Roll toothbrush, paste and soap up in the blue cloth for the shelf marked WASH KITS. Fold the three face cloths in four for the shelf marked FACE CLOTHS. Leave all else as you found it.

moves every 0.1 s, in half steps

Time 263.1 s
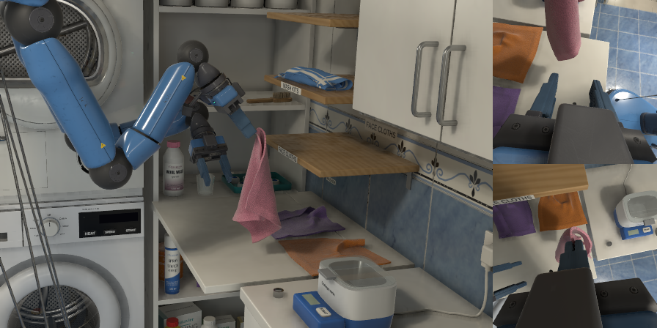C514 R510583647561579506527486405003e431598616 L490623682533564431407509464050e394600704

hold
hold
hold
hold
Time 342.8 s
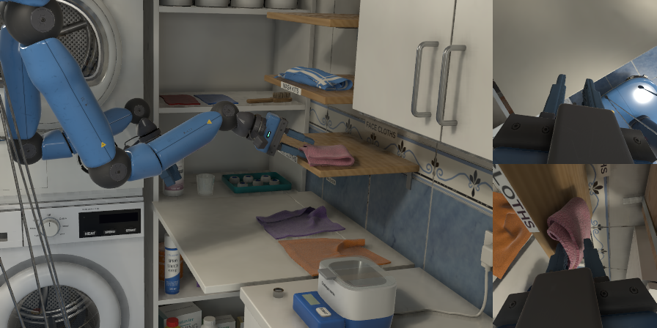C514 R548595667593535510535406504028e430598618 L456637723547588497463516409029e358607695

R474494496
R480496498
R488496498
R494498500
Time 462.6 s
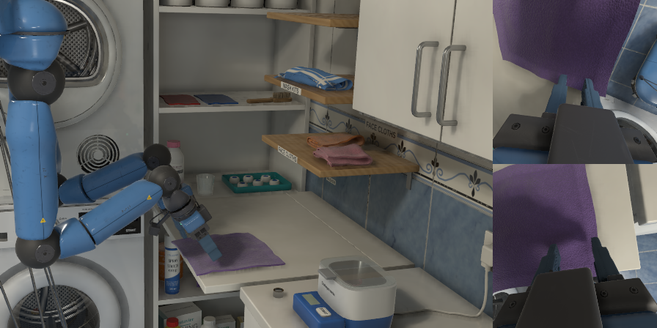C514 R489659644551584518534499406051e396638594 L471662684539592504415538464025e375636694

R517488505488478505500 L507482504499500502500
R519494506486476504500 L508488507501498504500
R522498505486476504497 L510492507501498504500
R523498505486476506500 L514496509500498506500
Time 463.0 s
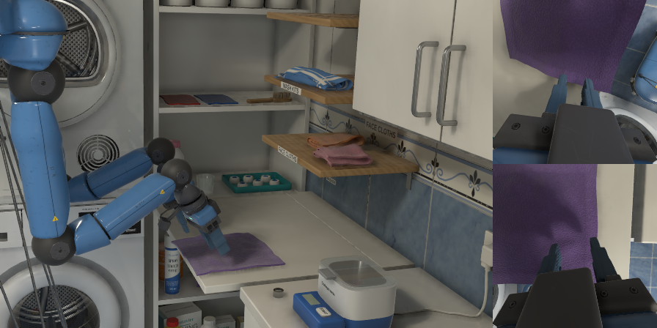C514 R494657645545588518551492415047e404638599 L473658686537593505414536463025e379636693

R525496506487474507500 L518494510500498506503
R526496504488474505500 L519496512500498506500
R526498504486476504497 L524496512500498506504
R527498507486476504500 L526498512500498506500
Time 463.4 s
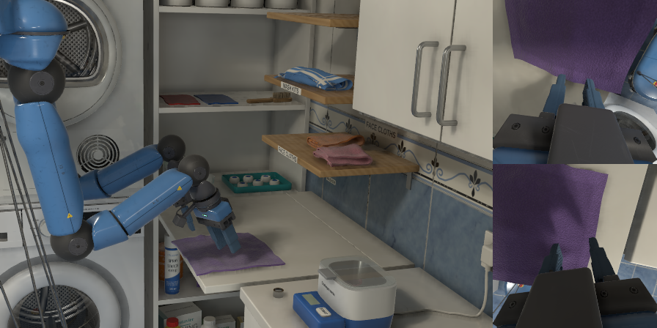C514 R499656646537591517567486427044e413636603 L477657688532595506413531462029e386634693

R528498505486476504500 L527498515500498506500
R529500503486476504500 L527496515500498506500
R528500505488476505500 L529496513501498504500
R528500505488476505500 L529498513501498504500
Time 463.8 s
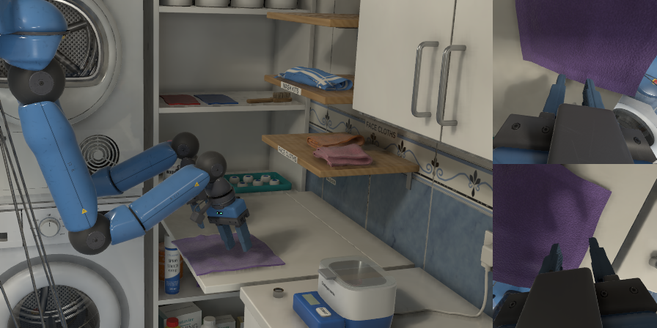C514 R506656647531594514580482443044e422634607 L484657691527596506412528461029e394631693

R528498505486476504497 L529498515502498507503
R526498504486474504500 L529498513502498507500
R525500506488474505496 L529498513500498506504
R525500506489476507500 L527500513500498506500
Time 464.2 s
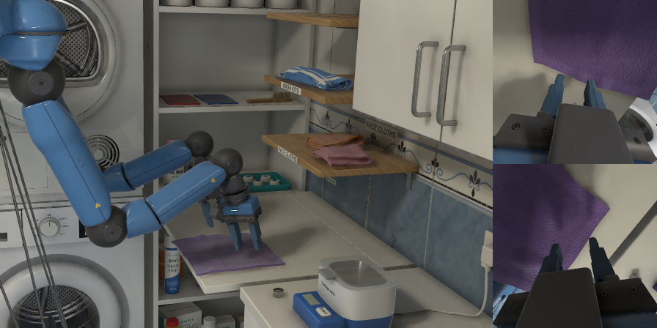C514 R512656648525596510590481462044e430630611 L490657694522597508412523459033e402627694

R523500505491474508500 L526500512500498506500
R522502505493474508500 L526500510498500506500
R522502505493474508500 L524500510498500508500
R522502505494474506500 L525502508497498510500
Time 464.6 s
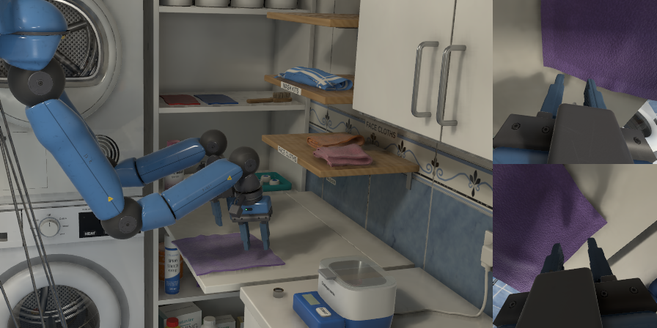C514 R517657649516598509597485481040e439626614 L496657696517598507411518459033e410623695

R523504505494474506497 L525502508495498509500
R523504505493474508500 L523502507495498509500
R521504507493474508500 L523504507495498509500
R521504507493474508500 L523506507495498509500
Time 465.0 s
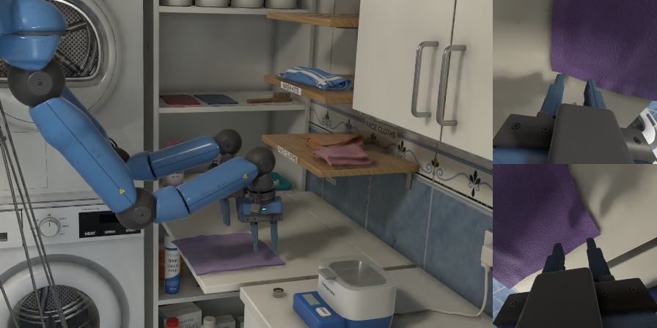C514 R522658650509599506600491502037e446621616 L501658698509600504410510457033e418617696

R523506505493474508500 L523506505497498510500
R524506503493474508500 L525506506497500510500
R522506505494474506497 L525506506496500507500
R520506504496476507500 L523506505496498507500
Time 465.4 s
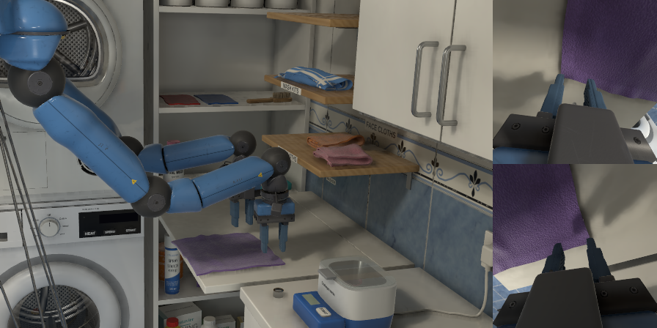C514 R527659652501600502597498522037e454614619 L507659699502600501410502456033e426609697

R518506504496478507500 L520506504498498508500
R514502502496484505500 L516504503498498506500
R510502503497488503500 L510502501497500503500
hold
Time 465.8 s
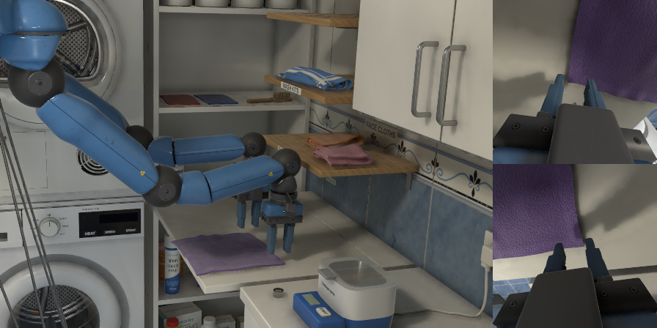C514 R530660652497600499594504535034e459609621 L510660700497600499411497455033e432602698

L500500500500500500500
hold
hold
R500504500 L498504499
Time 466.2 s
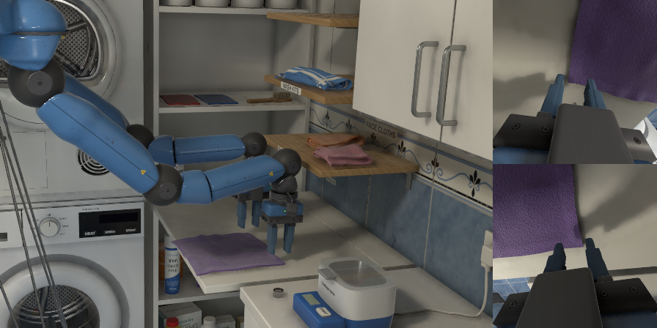C514 R530660652497600499593503536034e459609621 L510660700497600499411497455033e432601698

R501510498 L499510497
R499516497 L499516497
R497520497 L499518496
R498516499 L499516496
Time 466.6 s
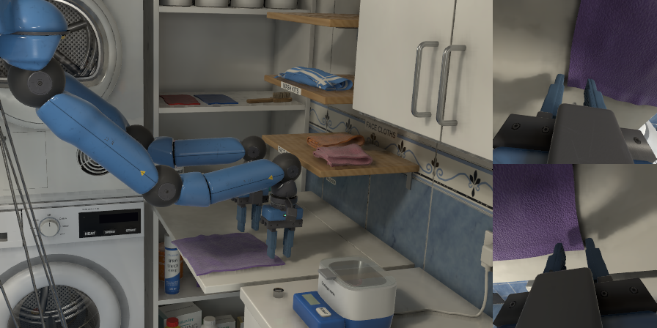C514 R530664652497600499593504536034e458609621 L510664699497600499411497455033e432602698

R498510499 L501512498
R500504500
hold
hold
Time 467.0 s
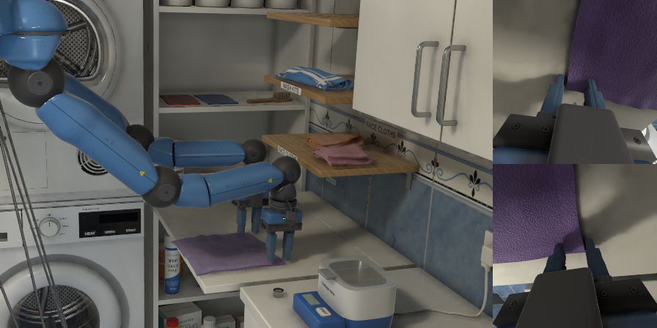C514 R530665652497600499593503536034e458610621 L510665699497600499411497455033e432601698

hold
R500500500 L498500499
R500502500 L498502499
R500504500 L500504500
R500506500 L500506500
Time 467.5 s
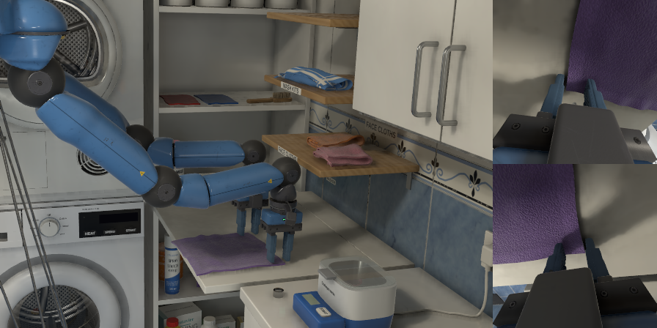C514 R530666652497600499593503536034e458610621 L510666699497600499411497455033e432602698

R500506500 L500508500
R498506499 L500508500
R498506499 L500506500
R500506500 L500504500
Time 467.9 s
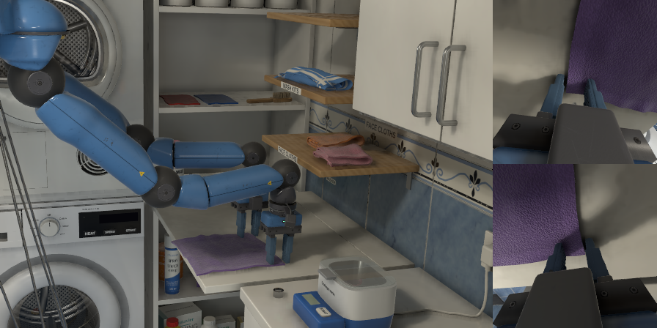C514 R530667652497600499593503536034e458610621 L510667699497600499411497455033e432601698

L500504500
hold
hold
R500500500 L500500500
hold
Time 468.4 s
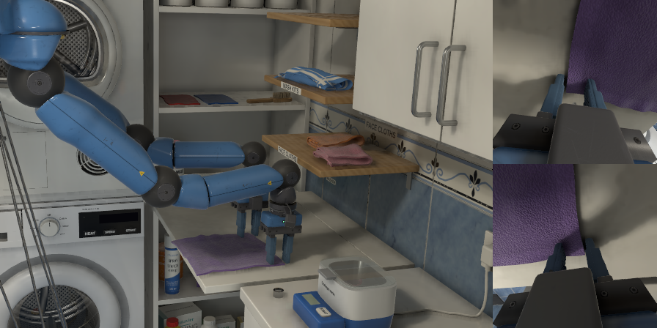C514 R530667652497600499593503536034e458610621 L510667699497600499411497455033e432601698

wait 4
R500502500 L500502500
L500504500
R500502500
hold
hold
hold
R500504500
hold
R500502500500500500496 L500504500500500500496
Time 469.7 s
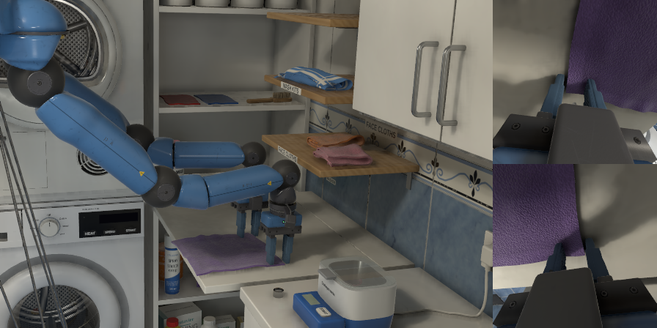C514 R530667652497600499593503536034e458610621 L510667699497600499411497455033e432601698

hold
hold
hold
hold
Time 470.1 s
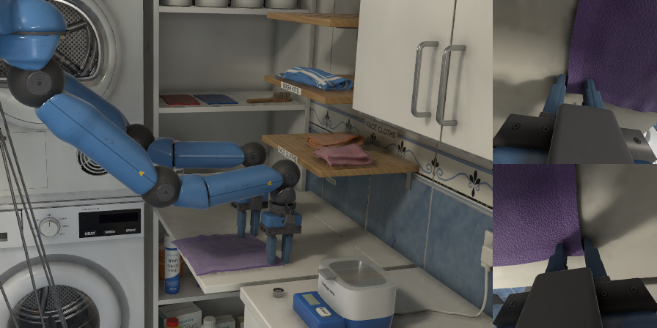C514 R529667652497600499593504536030e458610621 L510667699497600498411497455029e432601698

hold
R502504501500500500496 L500504500500500500495
R500504500
hold
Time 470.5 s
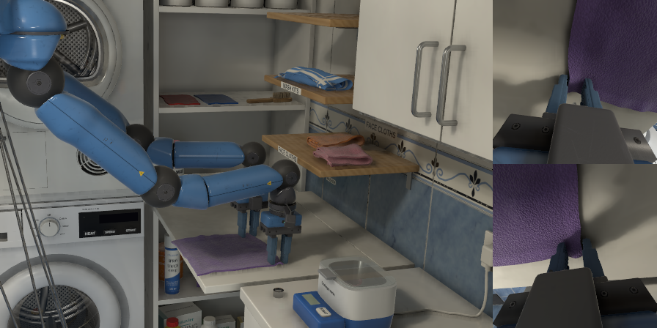C514 R529667652497600499593504536026e458610621 L510667699497600498411497455024e432601698

L500504500
R500504500500500500495 L500504500500500500496
R498504499 L498504499
R498504499500500500496 L498504499502500501496
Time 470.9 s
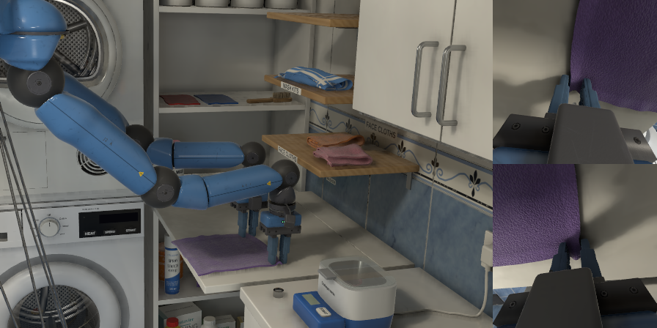C514 R529667652496600499593504536017e458610621 L510667699497600498411497455017e432602698

R496504499 L496504499
R496506499500500500495 L496504499500500500495
R497506497 L496506499
R497506497500500500497 L496506499500500500497
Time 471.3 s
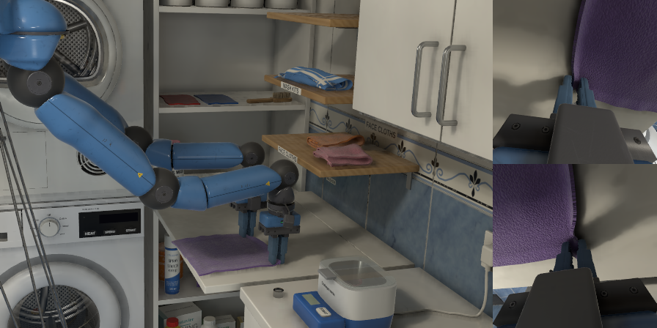C514 R528667651497600499593503536010e457611621 L509667698497600499411497455009e431603698

R497506497 L496504499
R496506499500500500497 L496504499500500500497
R494506498 L496504499
R495506496 L496506499
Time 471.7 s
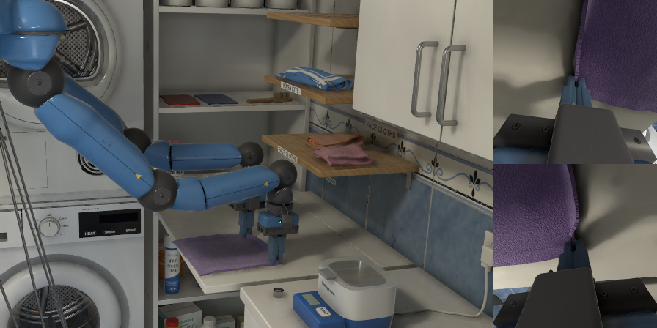C514 R528667651497600500593503536005e456612620 L509667698498600499411497455003e430604697

L494504498
R495506496 L494504498
L494504498
R497506497
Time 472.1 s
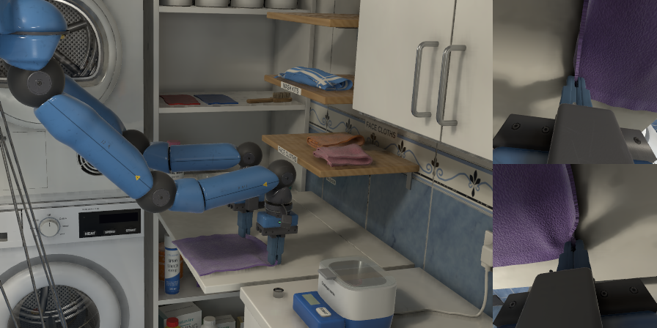C514 R527667651497600500593503536005e456613620 L508667698498600499411497455003e429605697

R496506499 L496504499
R496506499
hold
hold
R497500497498500499500 L496498499
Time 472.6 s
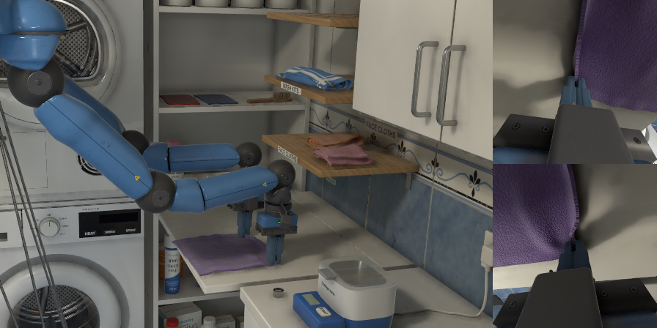C514 R527667651497600500593503536005e455613620 L507667698498600499411497455003e429606697

R493492496501500498500 L494490498503502499500
R489480494502498494500 L491480495504502493500
R487468494503498490500 L487470494505502491500
R483464493504498489500 L482464492505504491500
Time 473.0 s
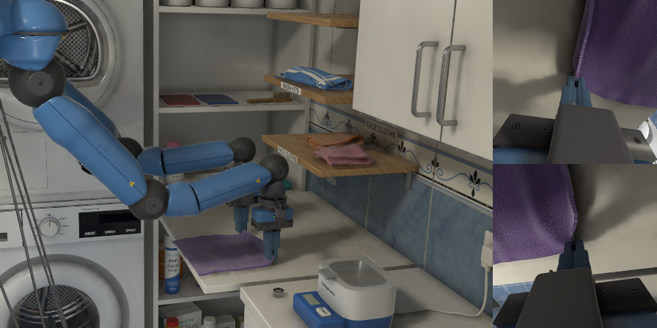C514 R524662650503600501593497537005e451617618 L505662697503600502410503457003e425610696

R482464492506498487500 L480464491506504489500
R480466491506498487500 L478466491507502485500
R478466489507500485500 L478466491507502483500
R474468488507500483500 L474468490507500483500
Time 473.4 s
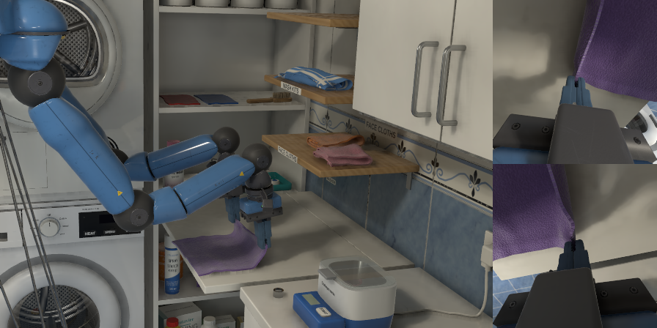C514 R520654648514599506592485537005e444623615 L500654695514599506410516459003e416618694

R471470487507500483500 L473470487507500483500
R469474486507500483500 L469474486507500483500
R468480488507500483500 L469480486507500483500
R468490488508500482500 L469490486509500484500
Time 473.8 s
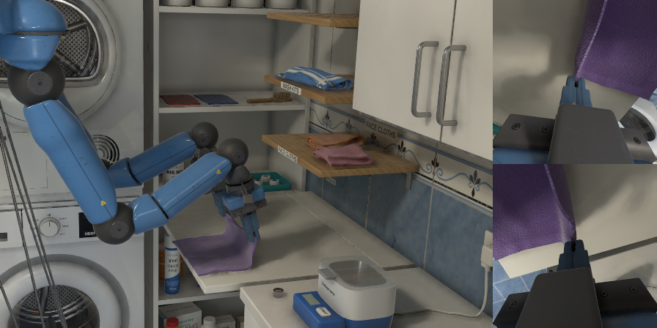C514 R513649645527596511589471536005e434629611 L493649692527596512413529460003e406625692

R469498486508500482500 L469498486510500482500
R467502485509500480500 L465502485509500480500
R463502484509500480500 L463502484509500480500
R461502484509500480500 L463502484510500480500
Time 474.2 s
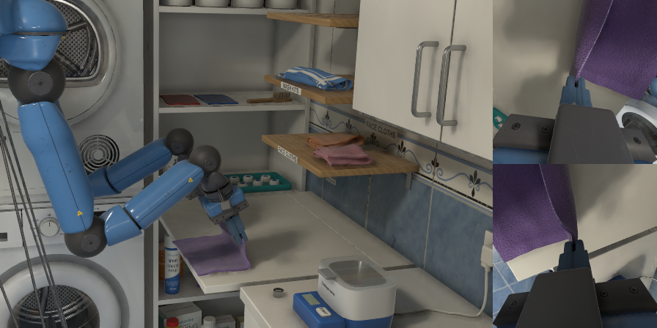C514 R505649642541590517583456533005e419635604 L485649689541589518419545462003e393631691

R465504485509500480500 L465504485510500480500
R467506485509500480500 L467506485508500482500
R467508485508500482500 L466508487508500482500
R469514486507500483500 L468514488508500482500
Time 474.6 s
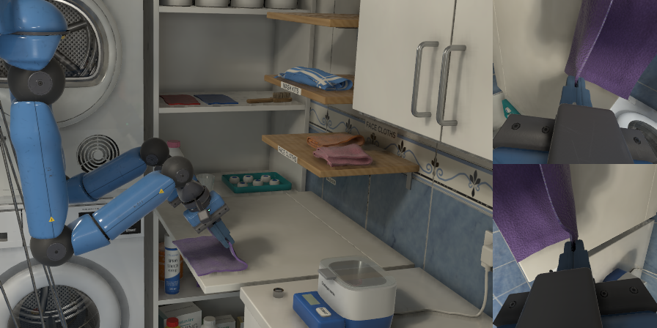C514 R497651638554581522576442530005e402638597 L478651686554581524427559466003e378636691

R468520488505500483500 L469520486507500483500
R470524488506500481500 L471524487509500484500
R473528487508500482500 L472526489509500484500
R474528488507500483500 L474528490507500483500
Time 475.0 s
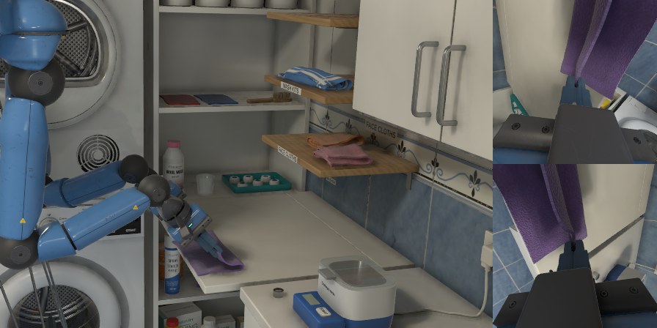C514 R492655636563573525568432528005e385637590 L472655683562573528434568469003e365638694

R474528488507500483500 L474528488507500483500
R476528488507500485500 L478528489507500485500
R480526490507500485500 L482526492506500487500
R487518494506500489500 L485522493504500489500
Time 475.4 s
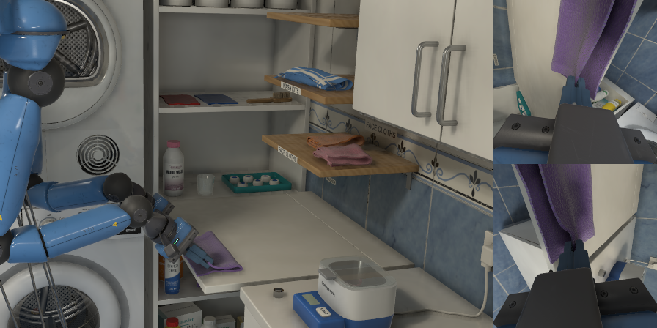C514 R486662634572563529559423524005e373634584 L467662681571563532443577473003e356638698

R490512497502500492500 L491514495502502492500
R496506499
L500502500
hold
hold
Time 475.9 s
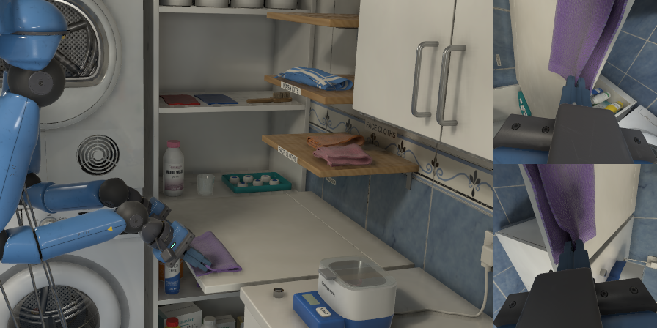C514 R485663633573561530557421523005e370633582 L466663680572561531444579474003e353638699

R495500496 L494500500
R491500495500500500513 L489500501500498500515
hold
hold
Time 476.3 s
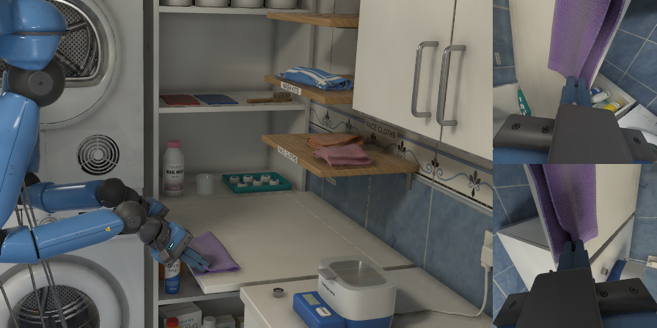C514 R484663633573562530557421523005e369632582 L465663680572561532445579474003e353637700

hold
hold
hold
hold
hold
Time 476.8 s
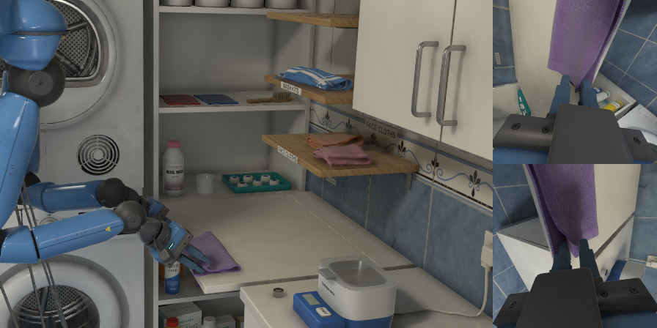C514 R484663633573561530557421523018e369632582 L464663680572561532445579474018e353637700

hold
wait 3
R495498496 L494496498
R488494492500500500503 L489494496
R481488486500500500503 L481490494
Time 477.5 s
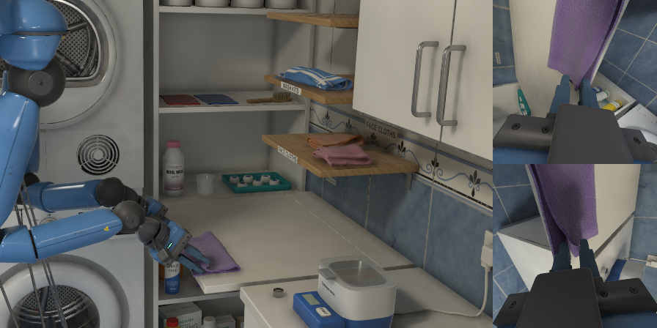C514 R483662632573561530557421523018e368632581 L463663680572561532444579474018e352637700

R478484483502502501500 L477486495500500500503
R484482484503504503500 L477484499500500500503
R492484487504506508503 L482484505500500500504
R499484489507510513500 L487486508494498505500
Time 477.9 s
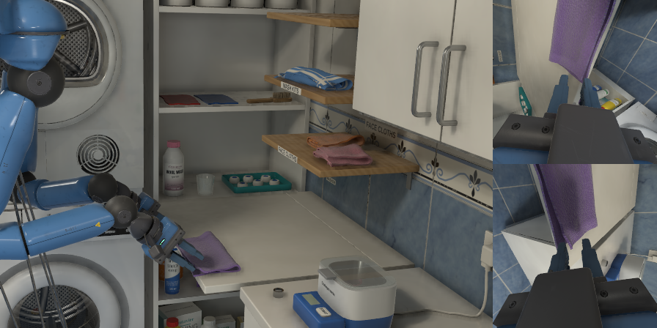C514 R480659629573562529559422521024e364630581 L459660680572561532445579474022e349637702

R503482490509514518503 L492488512489496507500
R503484490512516521500 L495488515487494507500
R503484490513516519503 L492486518489494509504
R502484492511516518500 L491486520489494509500
